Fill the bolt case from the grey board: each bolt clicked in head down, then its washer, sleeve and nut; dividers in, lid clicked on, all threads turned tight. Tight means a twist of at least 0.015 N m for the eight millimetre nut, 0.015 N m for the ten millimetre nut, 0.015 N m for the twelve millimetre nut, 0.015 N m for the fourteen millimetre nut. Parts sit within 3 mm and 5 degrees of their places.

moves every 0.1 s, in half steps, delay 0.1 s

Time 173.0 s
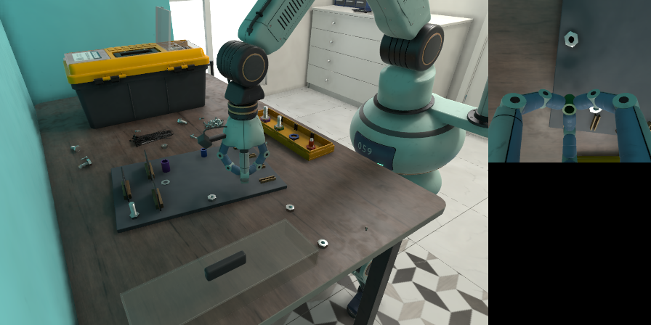C532 R498597399500600500498500600013t500485632i513507632m488507632e556483438

R523452571
R530470589
R533488594
R535496599500500500500
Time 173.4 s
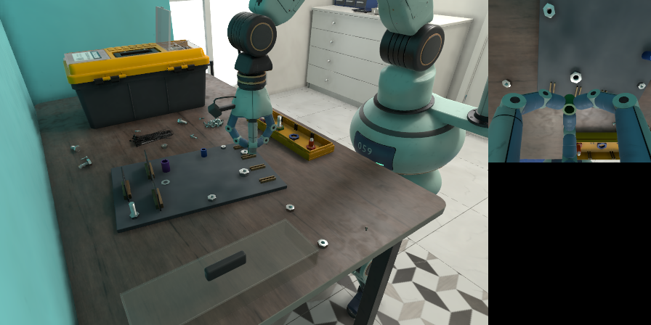C532 R503590414500600499498501600013t500485632i513507632m488507632e562475445

R533498600
R533500600
R533500597
R535500596
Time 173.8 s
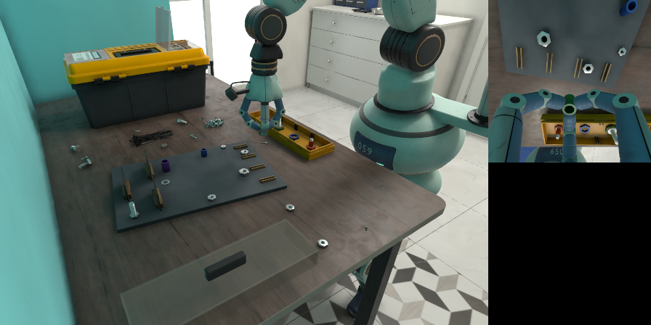C532 R511590436499600499498501600013t500485632i513507632m488507632e569468454

R533500597
R533500597
R532500596
R530504589
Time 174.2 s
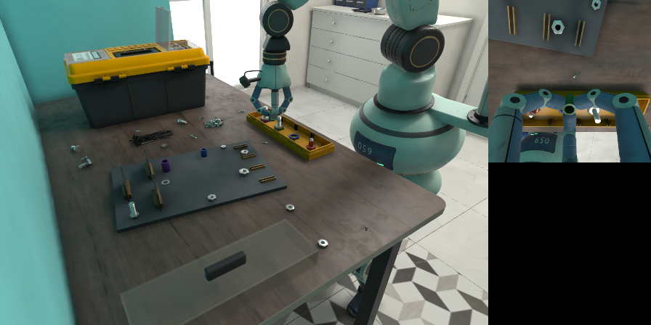C532 R519590460499600499498501600013t500485632i513507632m488507632e577462463

R529508582
R525514566500500500500
R519518552
R510520532
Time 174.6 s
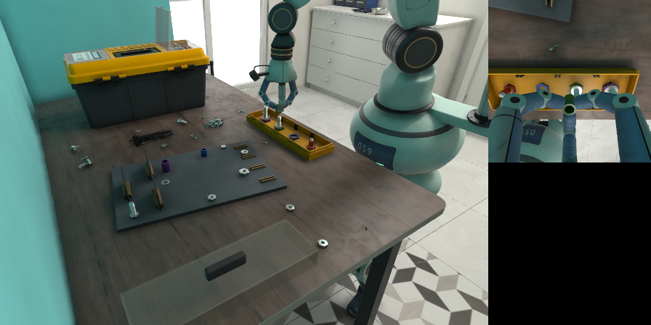C532 R524592473499600498498502600013t500485632i513507632m488507632e578462466

R504518516
R503510506
R501504501
hold
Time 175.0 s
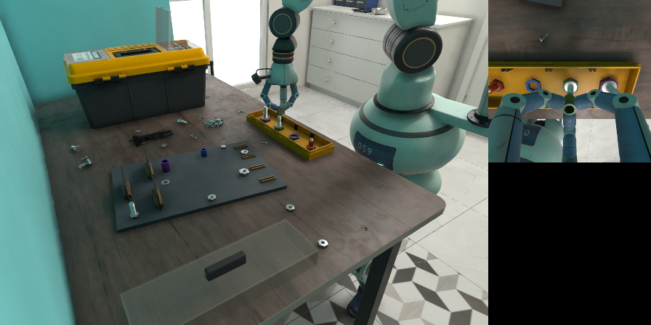C532 R525596477499600499498501600013t500485632i513507632m488507632e576462467

hold
R499502501
R497506503500500503500
R497506500
R500506500500500500500
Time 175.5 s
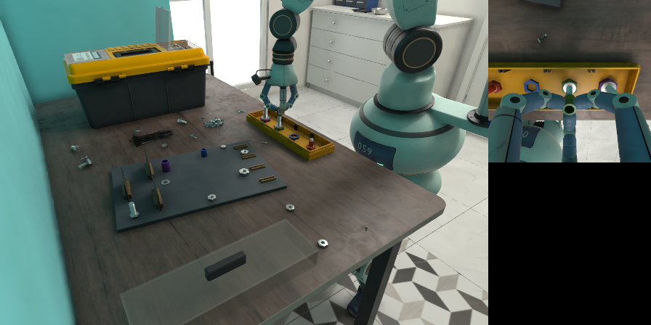C532 R525596477498600499498501600013t500485632i513507632m488507632e575463467

R500506500
R500510500
R500514500
R500520500
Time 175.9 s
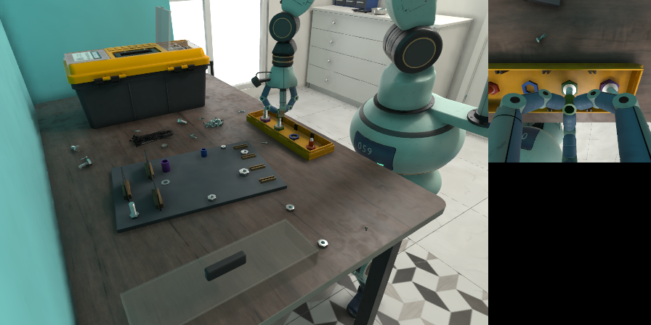C532 R525599477498600499498501600013t500485632i513507632m488507632e573464467

R500522500
R500522500
R501522499
R500522500
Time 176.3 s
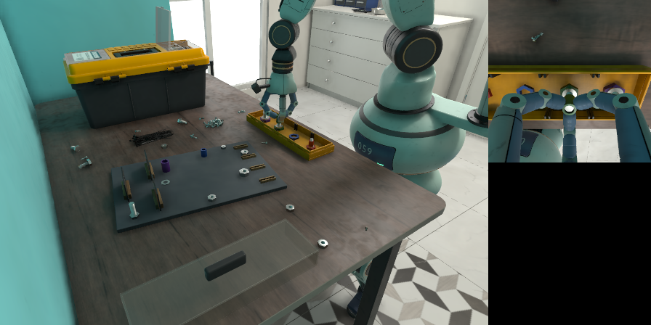C532 R525604477498600499498501600013t500485632i513507632m488507632e568466467

R500512500
R500504500
hold
hold
hold
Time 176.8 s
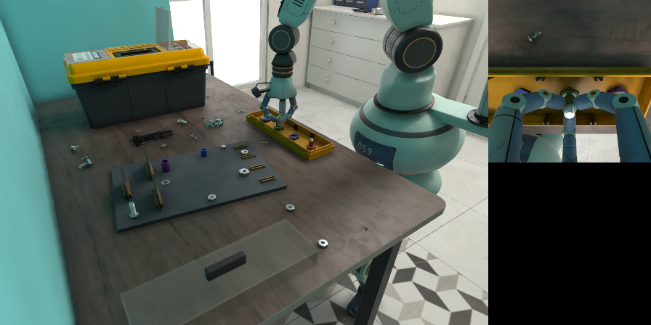C532 R525605477498600499497501600013t500485632i513507632m488507632e567467467

Rt500502499i497498498m502499499
Rt500501500i499500500m501500500
Rt500498500i502501500m499501500
Rt500496500i503502500m497502500
Rt500494500i505503500m494503500
Rt500495500i505503500m494503500
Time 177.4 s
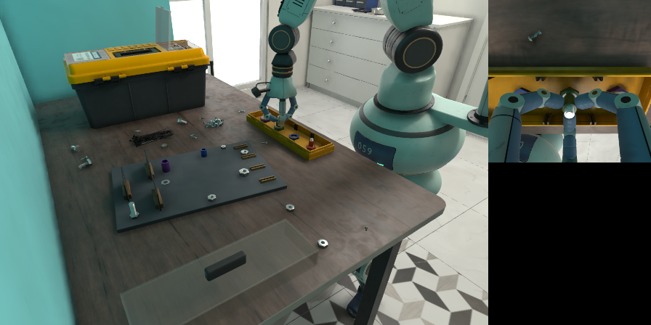C532 R525605477498600499498501600018t500482632i515508632m486508632e567467467

Rm496502500
hold
R500492500
R500476500
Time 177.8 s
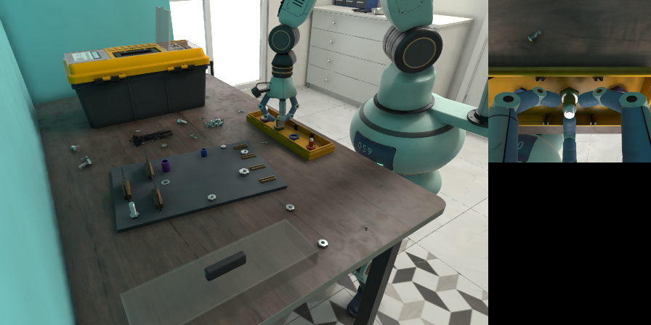C532 R525605477498600499498501600028t500478632i519511632m481511632e567467467

R493460496
R474448480500502500500
R454450464500506500500
R433466448500508500500
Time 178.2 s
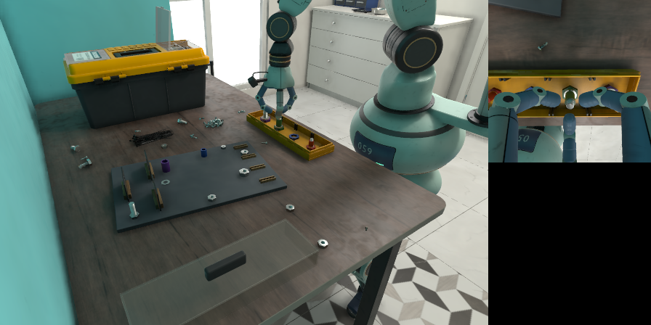C532 R520595473498600499500501600028t500478632i519511632m481511632e574463466

R419484437500508497500
R413496431500508497500
R413500431500508500500
R415500433499508501500
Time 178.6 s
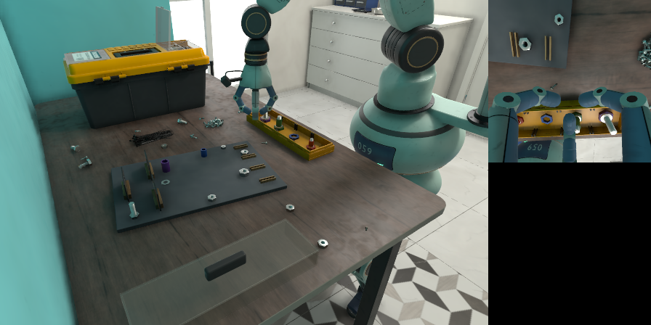C532 R504593461500600500505500600028t500478632i519511632m481511632e567467463

R415500433499508501500
R413502431499508501500
R415502433500508500500
R416502434500508500500
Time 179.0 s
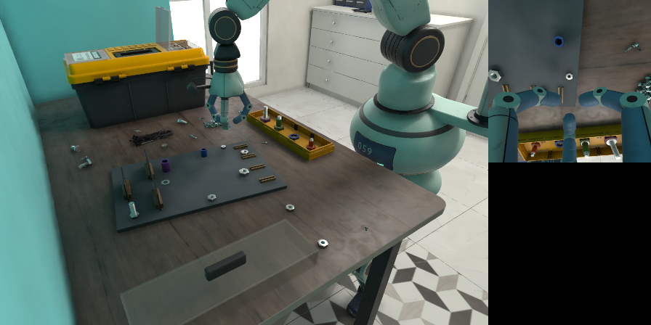C532 R483592444500600500512500599028t500478632i519511632m481511632e552479456

R415500433499508501500
R415500433500508503500
R415502436500508503500
R419504437500508500500
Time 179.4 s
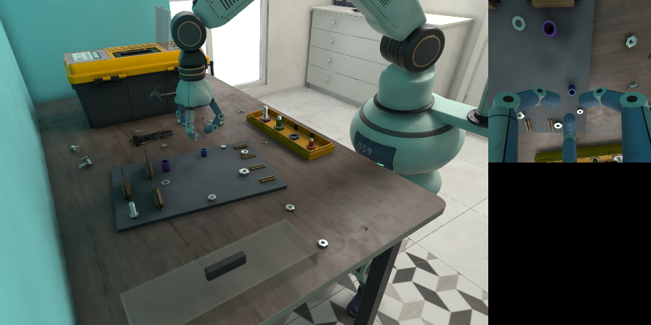C532 R467592432500600500517500598028t500478632i519511632m481511632e543489452

R427504443500508500500
R440506452499506501500
R453508465
R469512478499502501500
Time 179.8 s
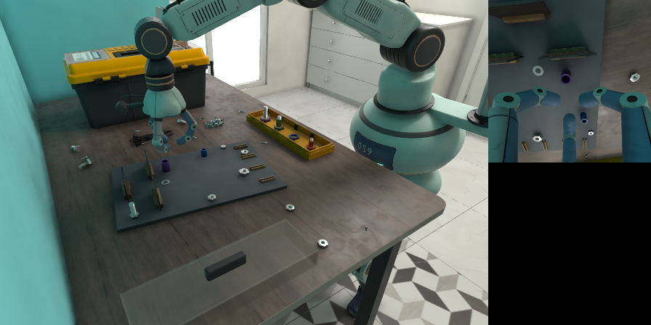C532 R452594420501600500522500597028t500478632i519511632m481511632e533508446

R482512487
hold
R499502499
hold
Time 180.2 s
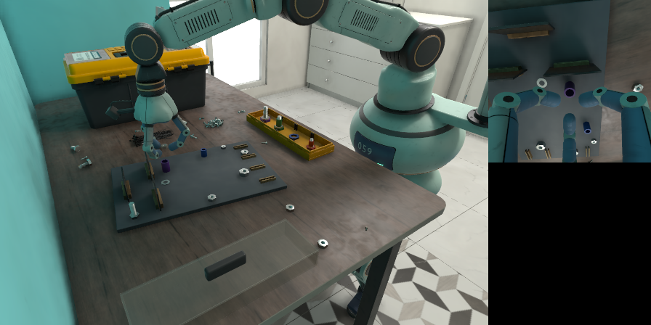C532 R449595418501600500523500597028t500478632i519511632m481511632e530516445

hold
R500510500
R500520500
R500526500
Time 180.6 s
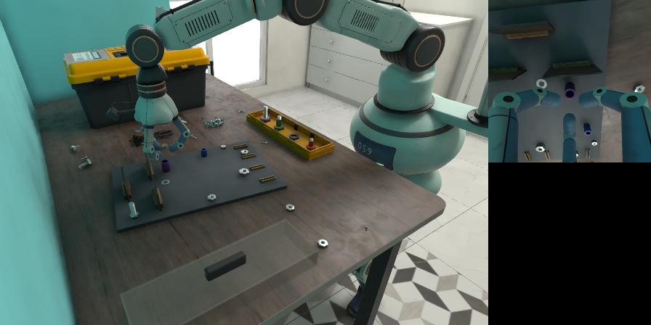C532 R449598418500600500523500597028t500478632i519511632m481511632e529517444

R500526500
R500526500
R501526501
R501524501
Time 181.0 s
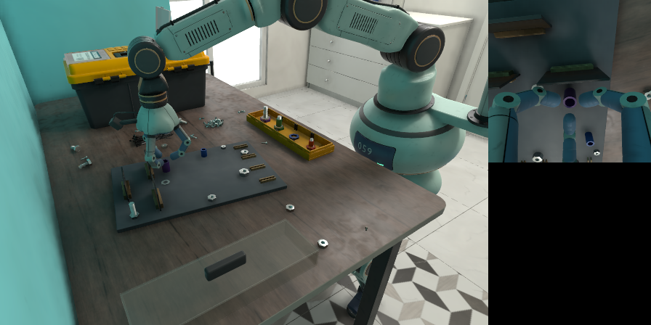C532 R449603418500600500523500597028t500478632i519511632m481511632e529518444

R500518500
R500510500
hold
hold
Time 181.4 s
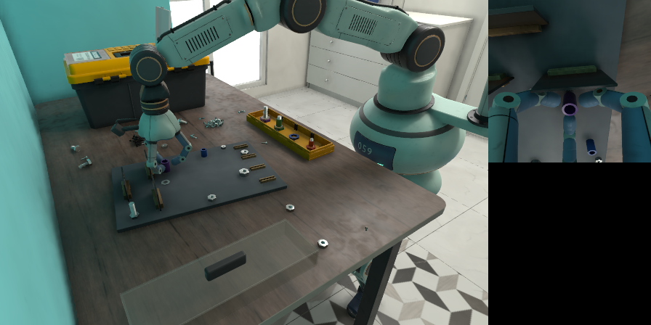C532 R449606418500600500523500597028t500478632i519511632m481511632e528520444

hold
Rt500506500i496498500m504498500
hold
hold
Rt500504500i496498500m504498500
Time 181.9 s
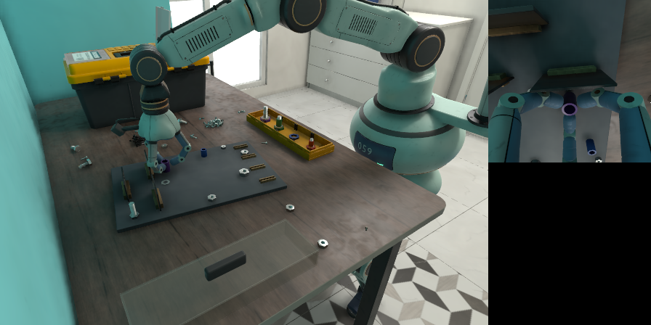C532 R449606418500600500523500597020t500483632i516509632m484509632e528520444

Rt500503500m504498500
Rt500504500i496498500m504498500
Rt500500499i498499499m502499499
Rt500502498i496497497m504497497
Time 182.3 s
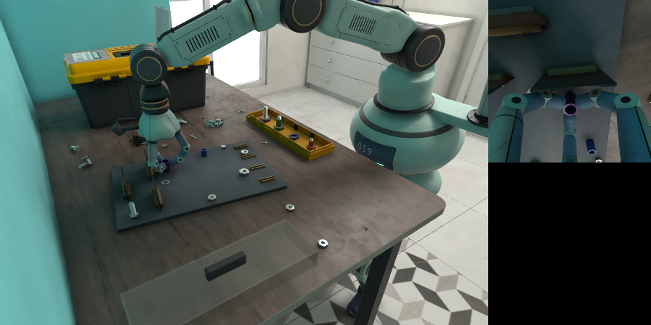C532 R449606418500600500523500597016t500485633i515509633m486508633e528520444

Rt500502497i495497496m505497496
hold
Rm504498497
hold
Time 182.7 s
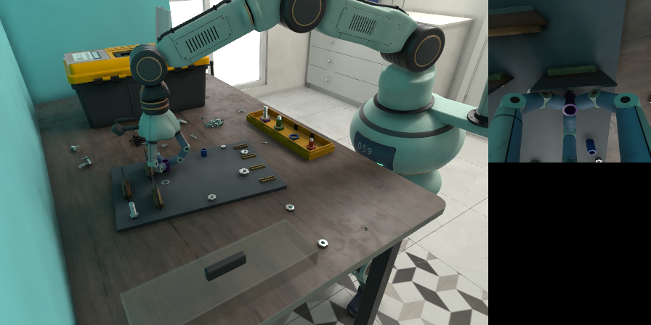C532 R449606418500600500523500597015t500485632i514508632m487508632e528520444

hold
R499488499
R500470500
R501448501
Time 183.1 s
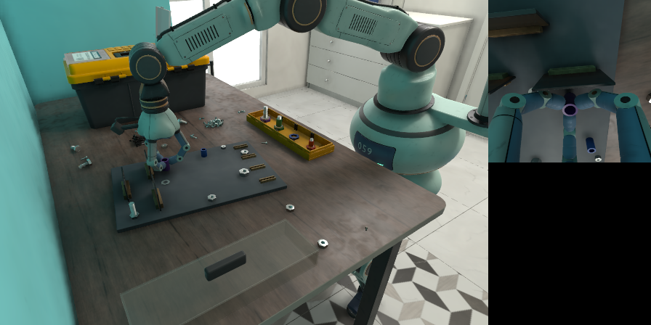C532 R449604418500600500523500597015t500485632i514508632m487508632e528520444

R507434510
R529438534
R553452560
R567472574
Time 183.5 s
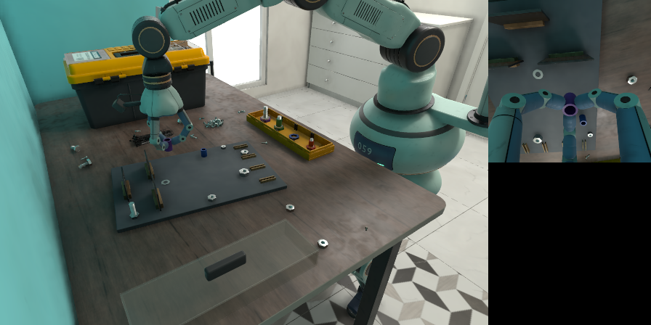C532 R455591425500600500523500597015t500485632i514508632m487508632e535503448

R571488581
R571498581
R573500580
R573500580
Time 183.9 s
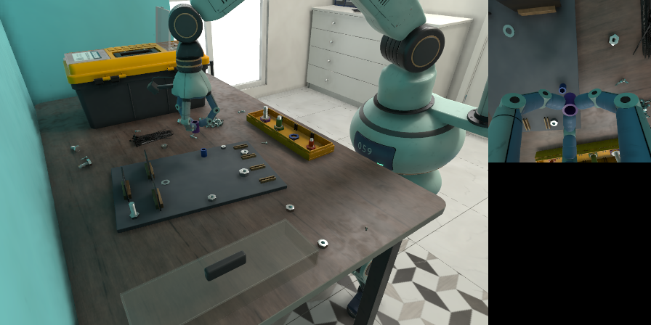C532 R471589443499600499523501597015t500485632i514508632m487508632e546485456

R570500580
R571500581
R571498581503500500500
R571498579
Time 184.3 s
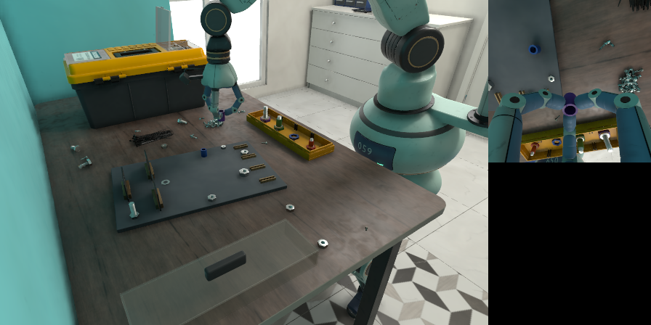C532 R484589458499600500523501597015t500485632i514508632m487508632e553477461

R571500579
R571500581
R570500580503500497500
R567502574
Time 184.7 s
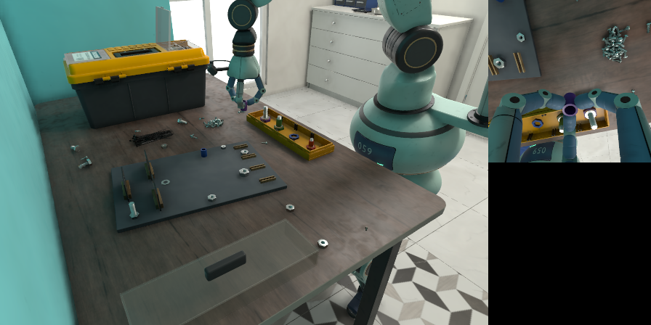C532 R500589476499600500523500597015t500485632i514508632m487508632e563469466

R560504567
R550508558
R540512545
R527514529
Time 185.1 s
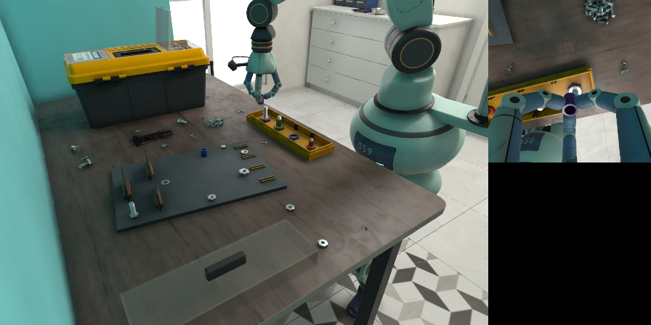C532 R513591490500600501523499597015t500485632i514508632m487508632e570465471

R514514517
R506510508t500502499m503497497
hold
hold
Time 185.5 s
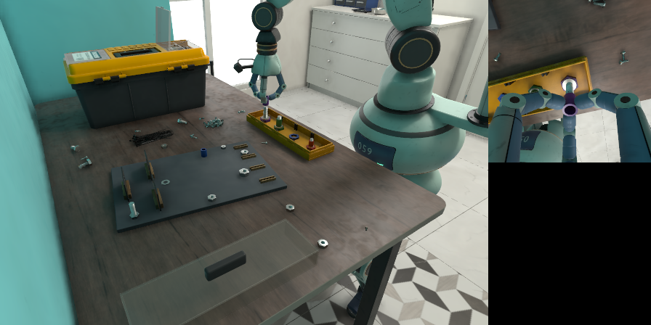C532 R515593493500600501523499597015t500485632i514508632m486507631e569465472

hold
R500504500499500501500
R500506500496500504500
R500506500
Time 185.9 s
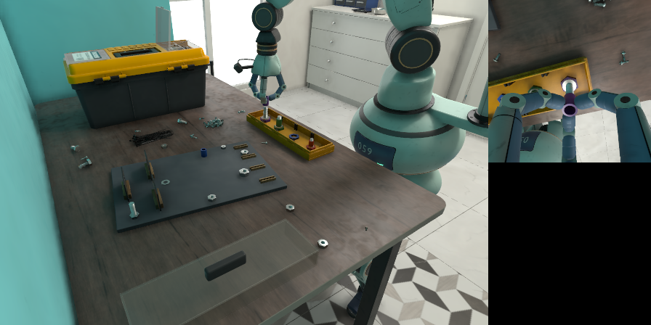C532 R515594493499600500523500597015t500484632i514508632m486507631e569465472

R500506500
R500506500
R500510500
R500516500
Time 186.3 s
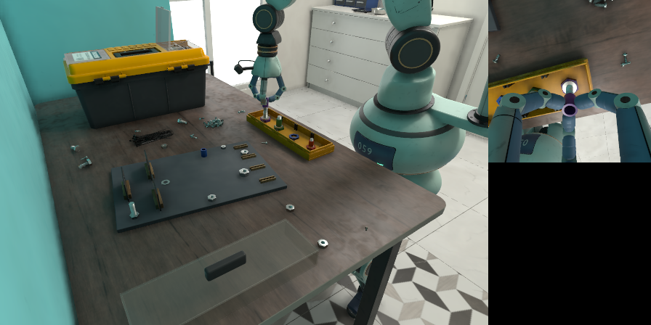C532 R515595493498600500523501597015t500484632i514508632m486507631e568466472

R500524500
R501526499
R500526500
R500526500
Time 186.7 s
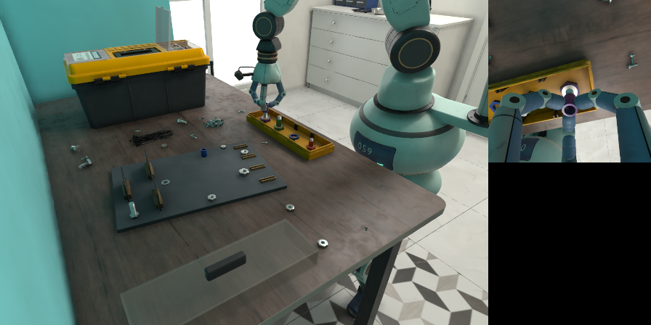C532 R515600493498600500523501597015t500484632i514508632m486507631e565467473

R500524500
R500514500
hold
R500500500
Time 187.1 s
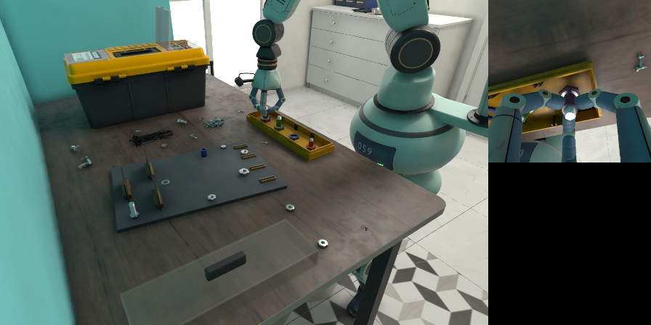C532 R515604493498600500523501597015t500484632i514508632m486507631e561470474

hold
Rt500502499i497498498m503499499
Rt500501500i499499500m501500500
Rt500499500i501501500m499500500
Rt500497500i502501500m498501500
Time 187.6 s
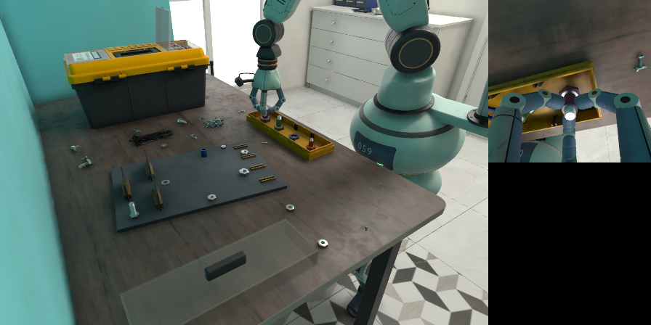C532 R515604493498600500523501597016t500484632i514508632m486507632e561470474

hold
hold
R500498500
R500482500t500499500i501501500m499501500
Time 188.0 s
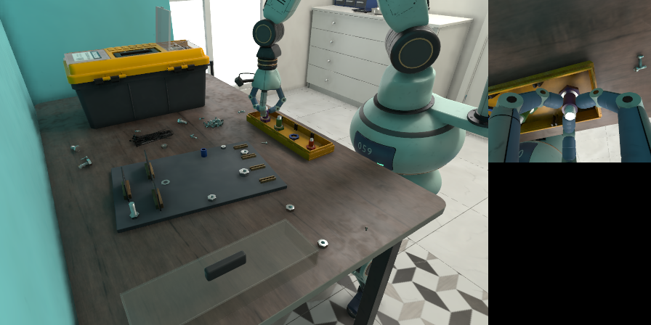C532 R515604493498600500523501597021t500481632i516509632m484508632e562470474

R496466496i501501501m499501501
R484454476500492500500
R470452454500484500500
R457466432500478500500m500501500
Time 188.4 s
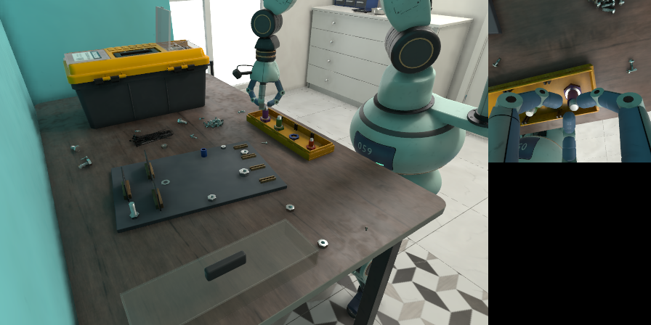C532 R512595488498600500517501599023t500481632i517510633m483509633e567466471

R446484418500474500500
R441494411500472497500
R444498411500472497500
R444502411500472500500
